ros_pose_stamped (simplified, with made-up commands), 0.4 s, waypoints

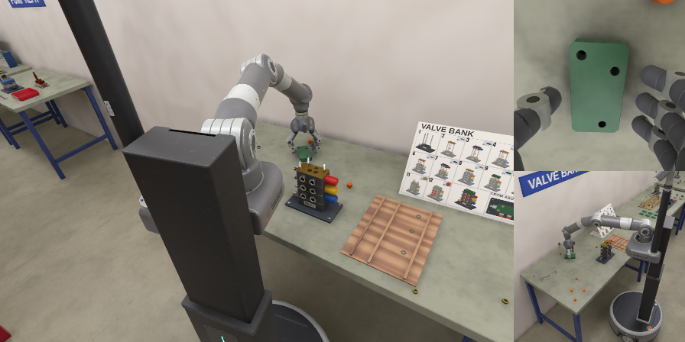R 772 49 40, 1 -3 -100, 48 -88 3, 77, tips 0 -52 176, 30 49 178, 0 49 178, -30 49 178. Base. Camera -457 -360 860, 71 40 -59, 41 -90 -12
pose: {position: {x: 0.7716, y: 0.0486, z: 0.0398}, orientation: {x: 0.969, y: 0.246, z: 0.000, w: 0.013}}
gripper: {position: 0.0774}
thumb: {thumb_x: 0.0000, thumb_y: -0.0517, thumb_z: 0.1758}
index: {index_x: 0.0303, index_y: 0.0489, index_z: 0.1777}
middle: {middle_x: 0.0000, middle_y: 0.0489, middle_z: 0.1779}
ring: {ring_x: -0.0303, ring_y: 0.0492, ring_z: 0.1780}
base: {forward: 0.0000, left: 0.0000, turn_left: 0.000}

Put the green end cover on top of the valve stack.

pose: {position: {x: 0.7724, y: 0.0486, z: 0.0196}, orientation: {x: 0.969, y: 0.246, z: 0.004, w: 0.013}}
gripper: {position: 0.0635}
thumb: {thumb_x: 0.0000, thumb_y: -0.0444, thumb_z: 0.1758}
index: {index_x: 0.0303, index_y: 0.0414, index_z: 0.1778}
middle: {middle_x: 0.0000, middle_y: 0.0414, middle_z: 0.1780}
ring: {ring_x: -0.0303, ring_y: 0.0416, ring_z: 0.1781}
base: {forward: 0.0001, left: 0.0000, turn_left: 0.000}
